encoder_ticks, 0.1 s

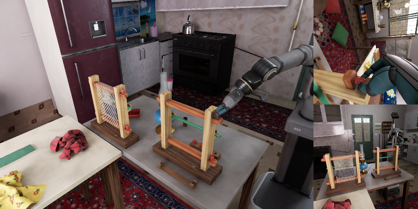R joints 16 38 -4 57 -18 38 -21, 641 -257 1123, 1 -57 -82, 100 0 1, 4, tips 13 27 105, 13 50 106, 6 38 53. Torso joints 570. Base. Camera 1281 45 1532, -64 -61 -47, -68 73 -4
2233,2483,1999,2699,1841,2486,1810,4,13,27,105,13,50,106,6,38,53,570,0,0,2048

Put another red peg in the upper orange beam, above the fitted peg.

2233,2483,1997,2708,1840,2475,1813,0,14,40,101,15,38,101,6,37,53,570,0,0,2048
